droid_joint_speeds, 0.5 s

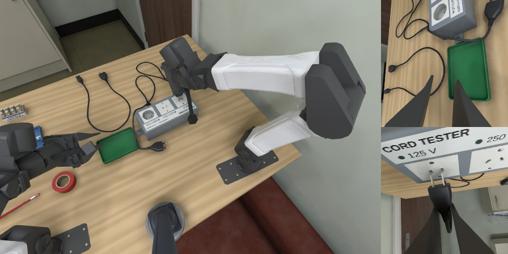R joints 30 -21 138 15 112 15, 363 -186 105, 78 2 -62, -7 100 -5, 18. L joints 28 -40 156 15 75 103, 263 94 114, 53 -58 -63, -70 13 -71, 30. Camera -97 -28 631, 48 -22 -85, -41 -91 0

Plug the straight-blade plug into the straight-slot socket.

[0.00, 0.00, 0.03, -0.03, 0.00, 0.00, 0.77, 0.00, 0.00, 0.00, 0.00, 0.00, 0.00, 0.60]
